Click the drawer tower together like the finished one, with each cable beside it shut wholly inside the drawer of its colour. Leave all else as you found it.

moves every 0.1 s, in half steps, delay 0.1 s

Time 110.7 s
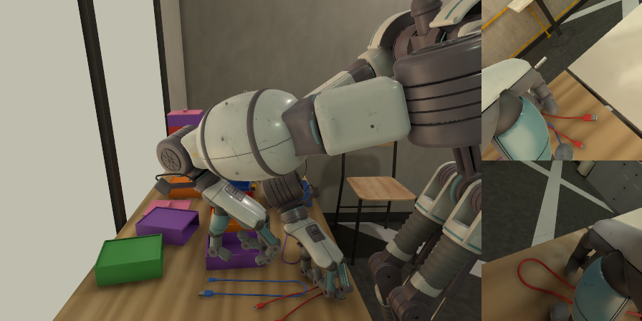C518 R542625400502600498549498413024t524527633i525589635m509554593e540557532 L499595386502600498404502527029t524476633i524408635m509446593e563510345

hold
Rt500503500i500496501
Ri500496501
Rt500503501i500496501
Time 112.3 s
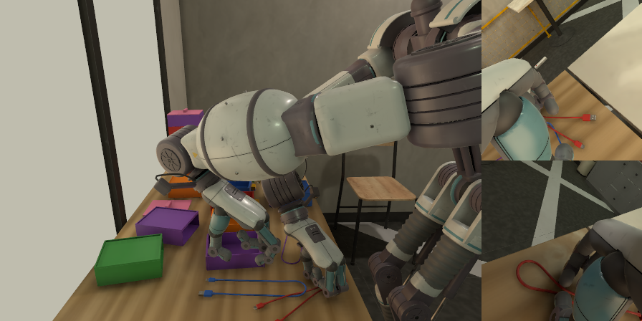C518 R542626400502600498549498413000t524541633i528569635m509554593e540557532 L499595386502600498404502527029t524476633i524408635m509446593e563510345

Rt500504500i500496500
Rt500505500i500496500
Rt500505500i501496500
hold
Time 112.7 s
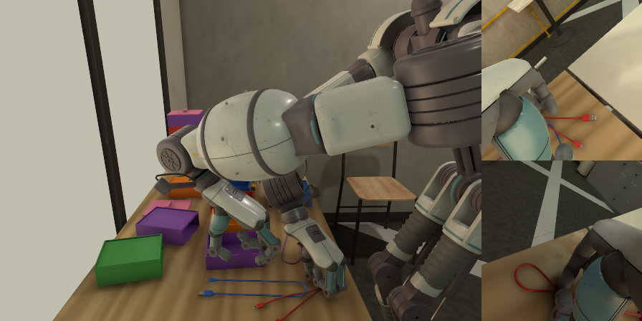C518 R542625400502600498549498413000t524545633i528565635m509554593e540557532 L499595386502600498404502527029t524476633i524408635m509446593e563510345

Rt500502499i500498499m500500499
Rt500505497i500496497m500500496
hold
Ri501496498m500500496
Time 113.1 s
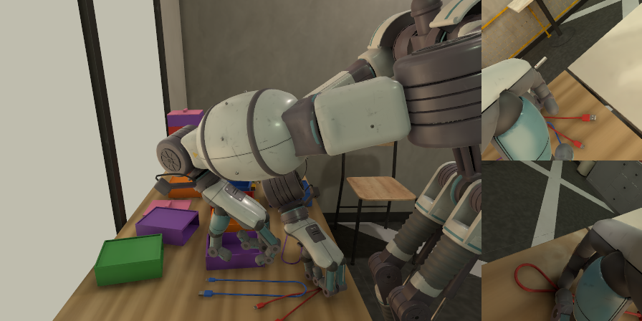C518 R542625400502600498549498413000t524545633i528565635m509554590e540557532 L499595386502600498404502527029t524476633i524408635m509446593e563510345

Rm500500496
R499500502
R501492503m500500496
R507486504m500500496
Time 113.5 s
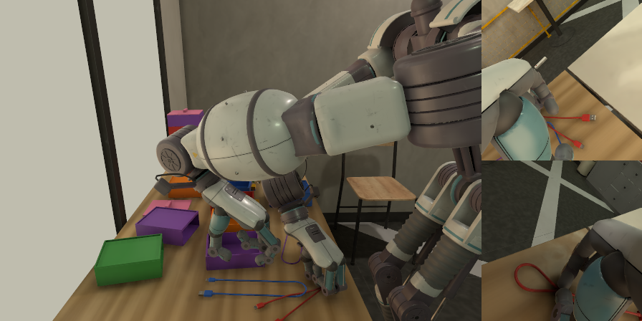C518 R542625401502600498549498413000t524545634i528565635m509554586e540557532 L499595386502600498404502527029t524476633i524408635m509446593e563510345

R520484511m500500496
R532488519m500501497
R541492524
R545494523e499498529
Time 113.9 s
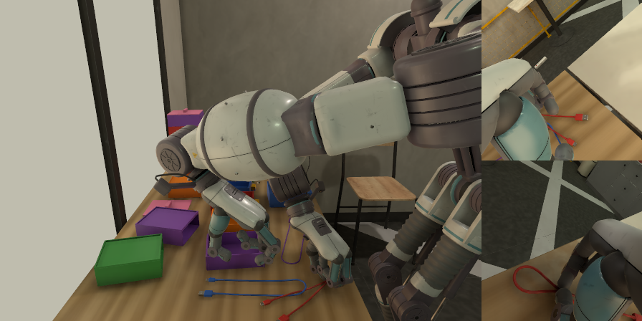C518 R547622403501600498549498413000t524545634i528565635m509555581e540557535 L499595386502600498404502527029t524476633i524408635m509446593e563510345

R545494523e499498529
R542490525e499498527
R543486523e499500527
R535478520
